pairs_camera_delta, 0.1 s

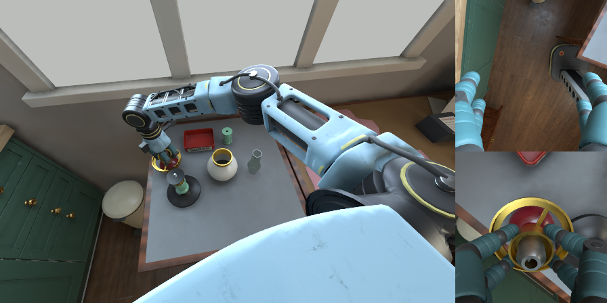R -229 18 635, 0 55 83, 83 46 -31, 27, tips 19 -21 130, 19 22 130, -19 22 130, -19 -22 130. L -518 149 95, 0 56 83, 88 -39 27, 112, tips 19 66 131, 19 -66 131, -19 -66 131, -19 66 131. Base. Head -28 56. Camera 624, 0 -56 -83

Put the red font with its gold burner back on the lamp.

R: position x=+0 y=-3 z=-4 rotation rx=+0.0 ry=-0.3 rz=-0.4 grip=-15 thumb thumb_x=+0 thumb_y=+6 thumb_z=-1 index index_x=+0 index_y=-13 index_z=-4 middle middle_x=+0 middle_y=-14 middle_z=-4 ring ring_x=+0 ring_y=+14 ring_z=-4 | L: position x=+0 y=+0 z=+0 rotation rx=+0.0 ry=-0.1 rz=+0.0 | base forward=+0 left=+0 turn_left=+0.0 | head pan=+0.2 tilt=+0.0
